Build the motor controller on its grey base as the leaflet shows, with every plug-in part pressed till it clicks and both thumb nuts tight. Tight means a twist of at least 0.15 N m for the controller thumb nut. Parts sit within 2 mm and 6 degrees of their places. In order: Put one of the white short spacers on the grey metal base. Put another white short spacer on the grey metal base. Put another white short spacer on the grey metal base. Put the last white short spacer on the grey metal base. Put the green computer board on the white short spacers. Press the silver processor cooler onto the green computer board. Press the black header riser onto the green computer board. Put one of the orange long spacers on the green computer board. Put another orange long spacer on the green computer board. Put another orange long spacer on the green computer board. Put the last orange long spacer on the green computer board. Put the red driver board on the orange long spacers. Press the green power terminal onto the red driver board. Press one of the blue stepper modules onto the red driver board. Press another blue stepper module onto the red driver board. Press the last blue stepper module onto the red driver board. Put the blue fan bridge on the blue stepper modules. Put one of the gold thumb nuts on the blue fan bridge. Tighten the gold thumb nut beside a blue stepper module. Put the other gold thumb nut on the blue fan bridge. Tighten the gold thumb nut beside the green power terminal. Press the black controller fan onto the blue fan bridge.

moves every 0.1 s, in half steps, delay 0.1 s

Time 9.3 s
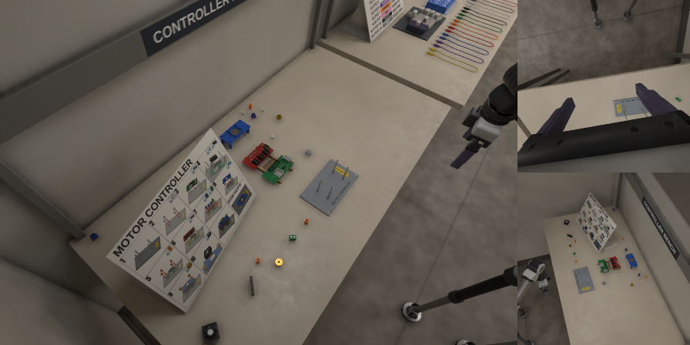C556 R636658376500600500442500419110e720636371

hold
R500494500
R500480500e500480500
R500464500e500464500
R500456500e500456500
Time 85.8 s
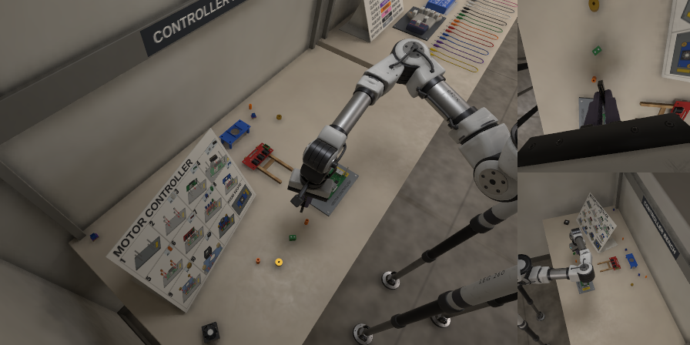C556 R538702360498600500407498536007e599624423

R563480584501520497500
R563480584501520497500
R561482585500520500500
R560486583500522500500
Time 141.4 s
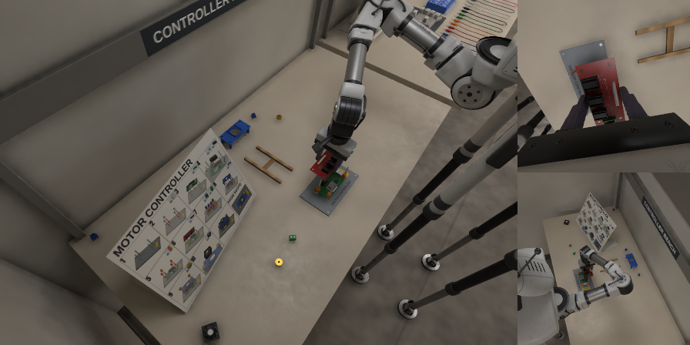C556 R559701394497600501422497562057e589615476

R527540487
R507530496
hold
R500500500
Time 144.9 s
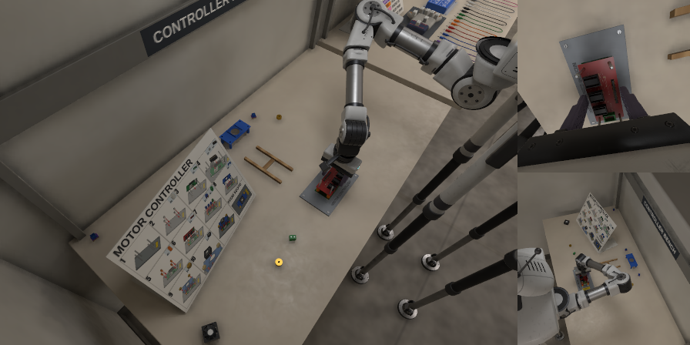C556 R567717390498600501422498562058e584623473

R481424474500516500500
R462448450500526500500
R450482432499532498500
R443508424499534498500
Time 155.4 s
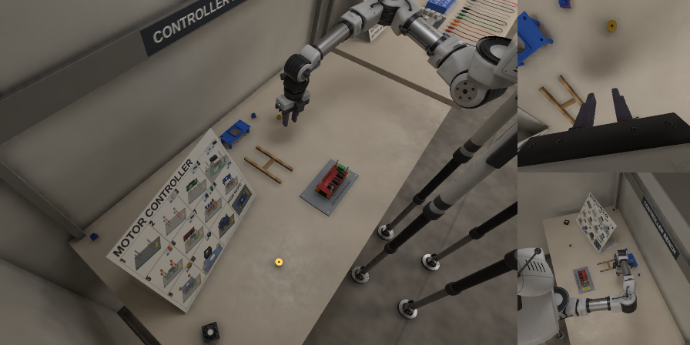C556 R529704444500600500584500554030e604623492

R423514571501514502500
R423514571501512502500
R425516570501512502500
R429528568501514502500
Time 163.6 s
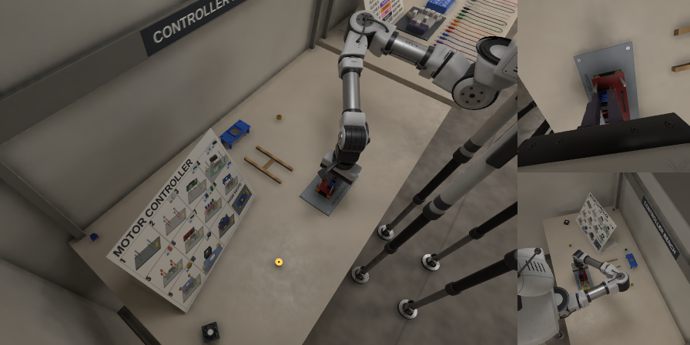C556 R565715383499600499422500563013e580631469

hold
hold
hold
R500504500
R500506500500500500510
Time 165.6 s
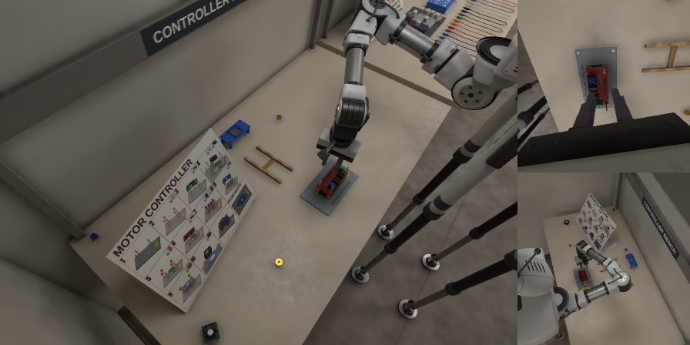C556 R559695388500600503413499549030e585620473

R426478563508464498500
R426478563509464500500
R426478563509464500500
R426478563509464500500
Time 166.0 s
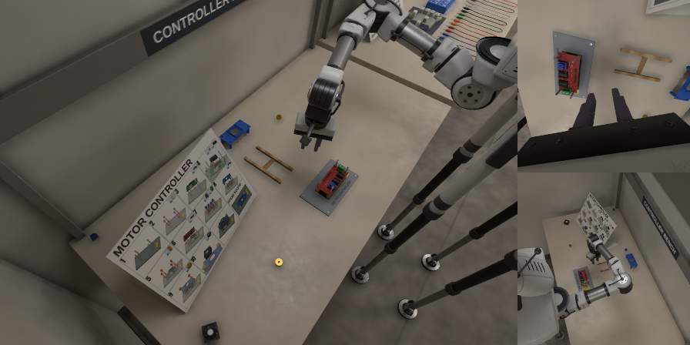C556 R543689401502600508403500523030e587619475

R424478564509462500500
R424476564509462500500
R425476561508464502500
R425478561508464502500
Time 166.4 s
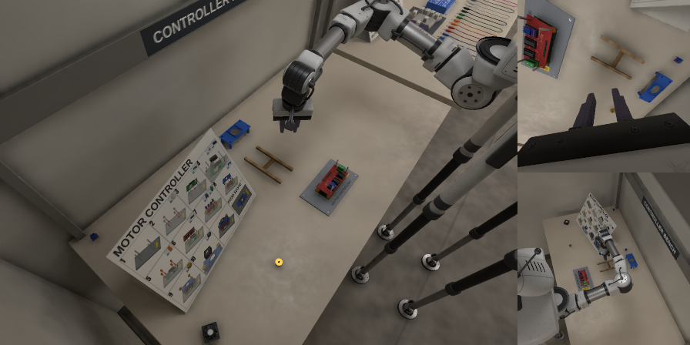C556 R524683416499599515400500492030e586618474

R425478561508462502500
R422476561509462504500
R422476561507464505500
R424476560507464505500
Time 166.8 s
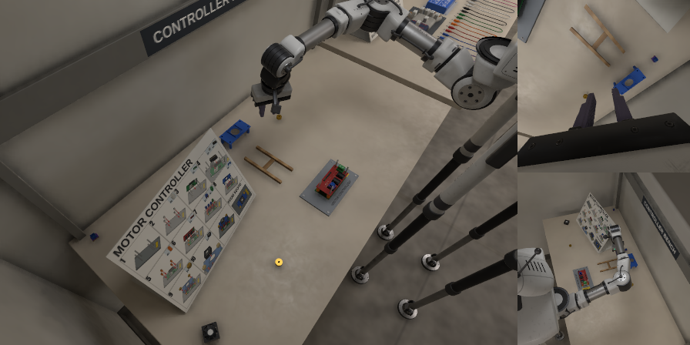C556 R507678429493598520407500464030e585617472

R424478560507462505500
R427478558507462505500
R439482546508464507500
R458488531507466508500
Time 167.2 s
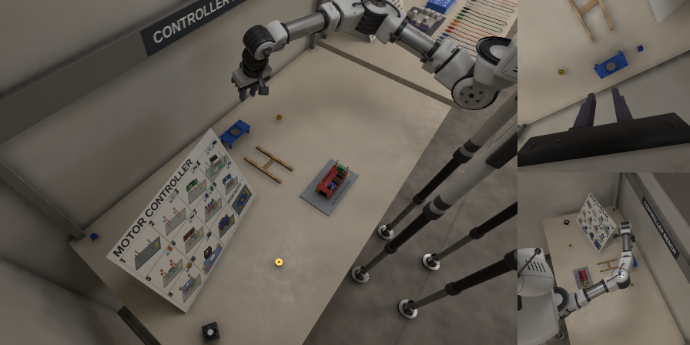C556 R491672442484596522420500440030e582617469

R477494516503478505500
hold
hold
hold
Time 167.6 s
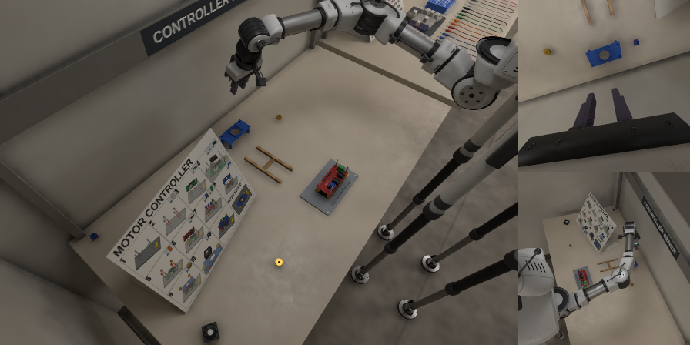C556 R485671446477595521431500428030e582618469

hold
B500501500
B500504500
B500507500
B501510500
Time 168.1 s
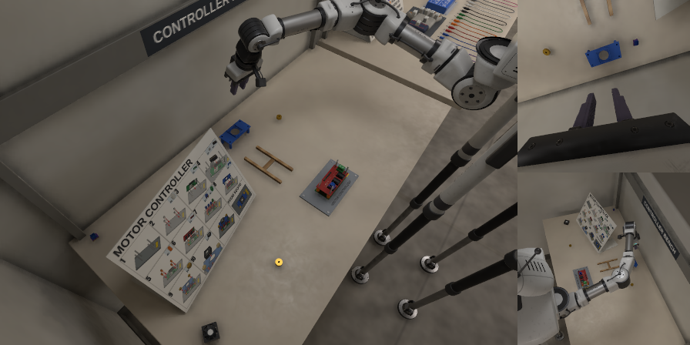C556 R484671446477595521431499428030e582618469

B501513500
B501516500
B501519500
B502522500
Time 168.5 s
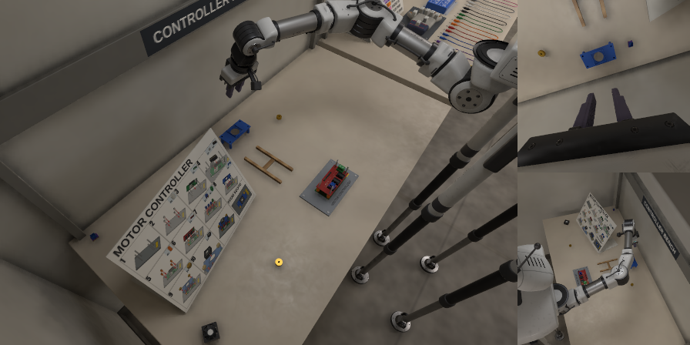C556 R481671442477595521431499428030e578618465

B502524500
B502527500
B502529500
B502531500
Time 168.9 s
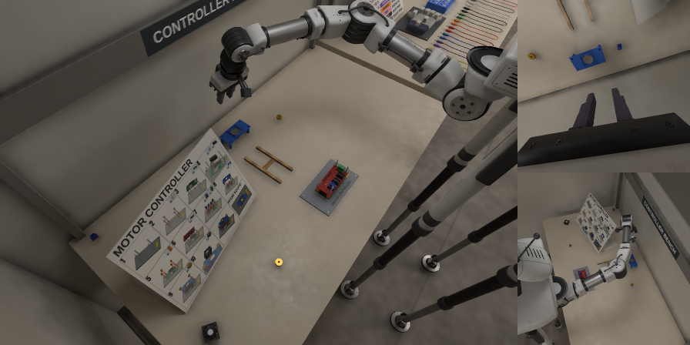C556 R473671434477595521431499428030e571618457

B502533500
B502535500
B503537500
B503539500
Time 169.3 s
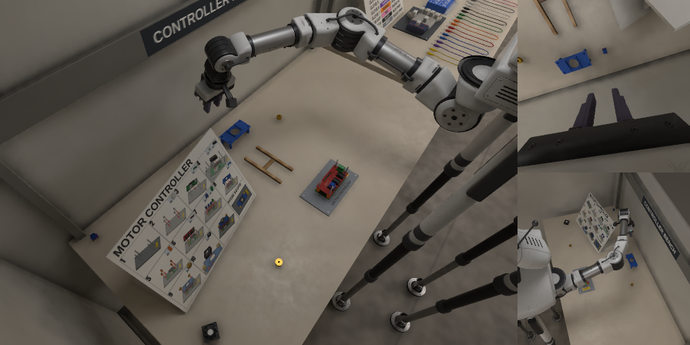C556 R464671423477595521431499428030e561618446

B503541500
B503542499
B503542499
B503543500
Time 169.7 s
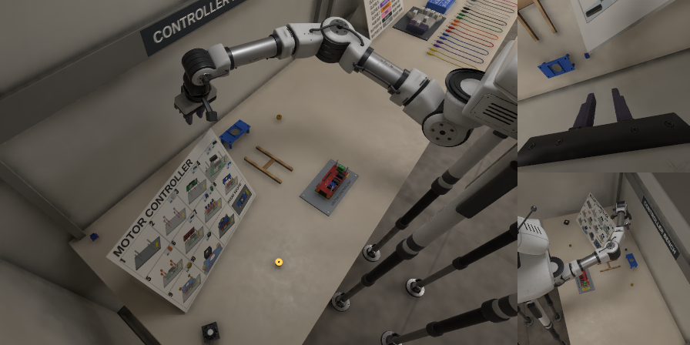C556 R451671411477595521430500428030e549618434

B503544500
B503545500
B503545500
B503545500
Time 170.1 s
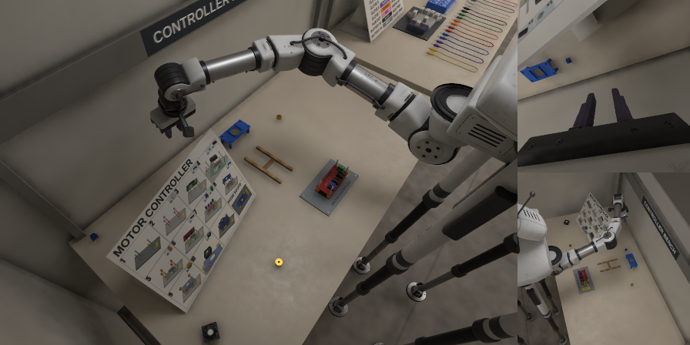C556 R438671397477595521430500428030e536618420

B503545500
B503545500
B503545500
B503544500
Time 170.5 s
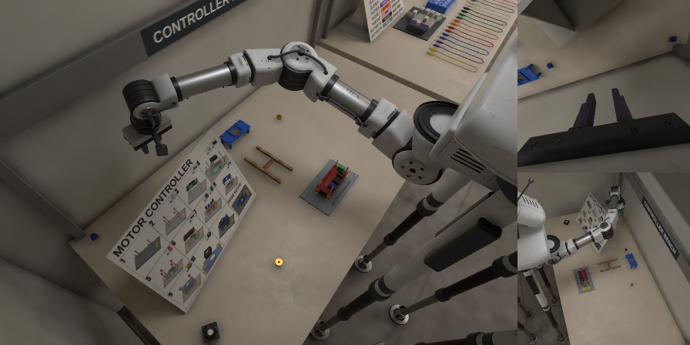C556 R425671382477595521430500428030e522618405

B503543500
B503542500
B503540500
B502539500
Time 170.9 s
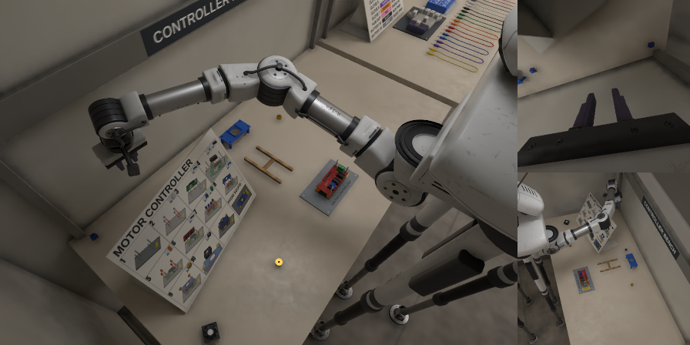C556 R412671368477595521430500428030e509618391

B502538500
B502536500
B503534500
B503532500
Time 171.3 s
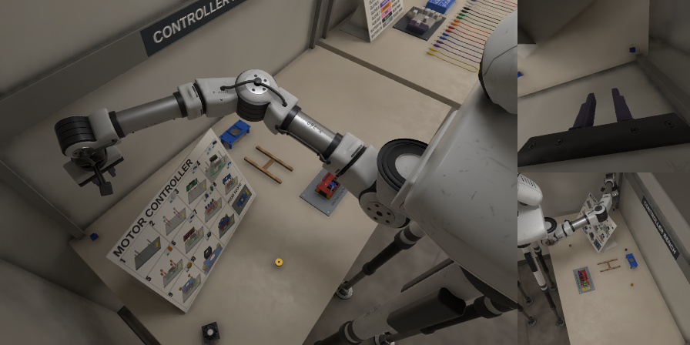C556 R402671357477595521430500428030e498618379

B502529499
B501527499
B501525500
B502522500
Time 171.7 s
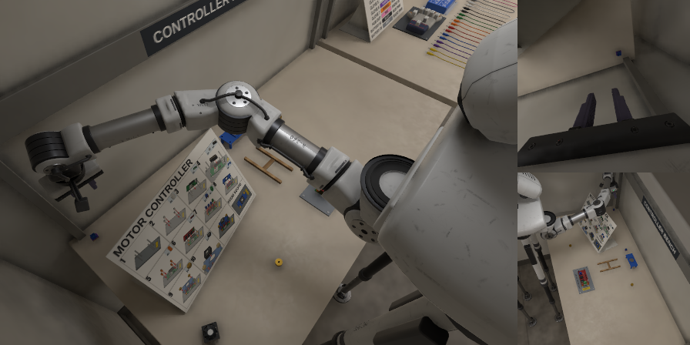C556 R392671347477595521430500428030e489618370

B502519500
B501517500
B501514500
B501511500
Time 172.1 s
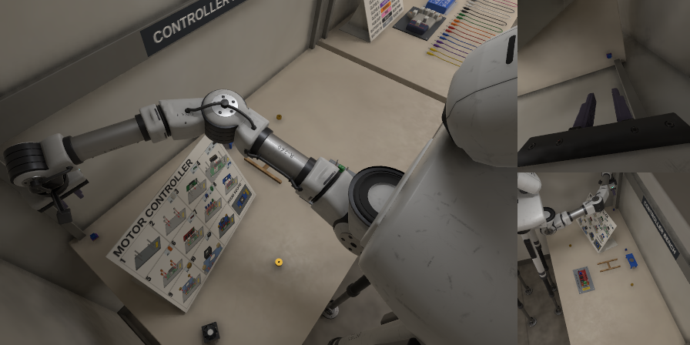C556 R385671341477595521430500428030e483618363

B501508500
B500505500
hold
hold
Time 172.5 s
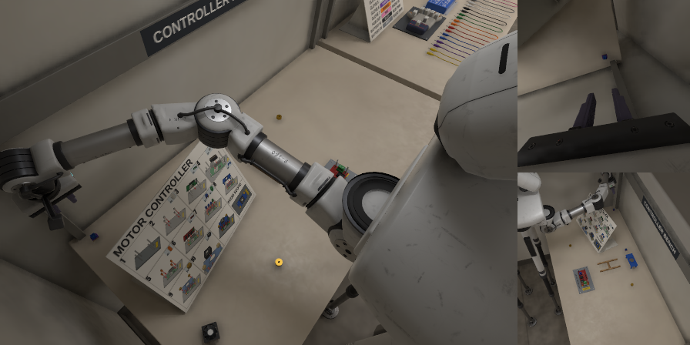C556 R383671338477595521430500428030e481618360

hold
hold
hold
hold
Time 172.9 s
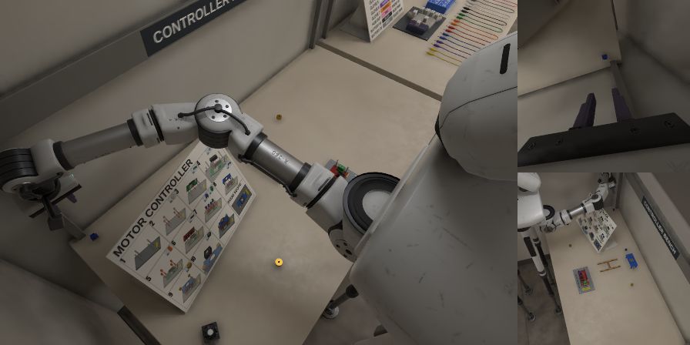C556 R383671338477595521430499428030e481618360

hold
R497520499
R494544501
R489568502
R487582501
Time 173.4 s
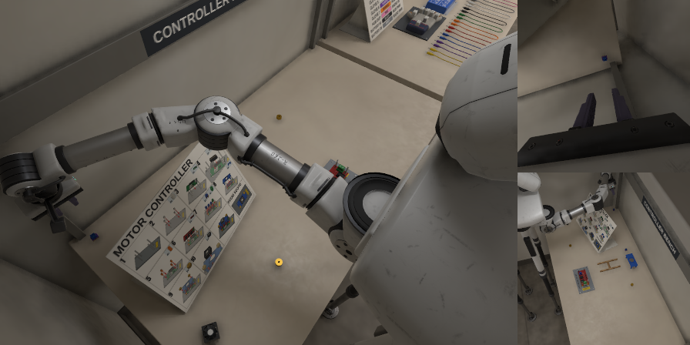C556 R382675338477595521430500428030e480620360

R487590501
R487590501
R488590500499500503500
R489584502
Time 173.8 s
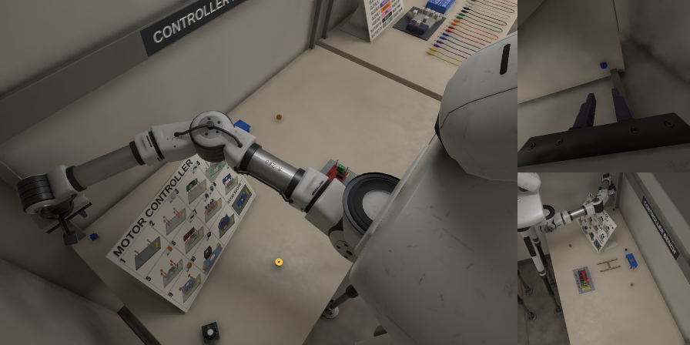C556 R380692338478595521430500428030e477630359

R491568501
R493546500
R497522499
hold
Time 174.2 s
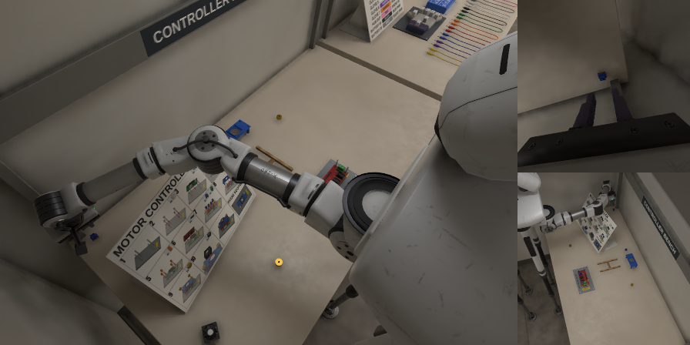C556 R378708338477595521430499428030e475638357

hold
hold
Re497478495
R500502500e495454487
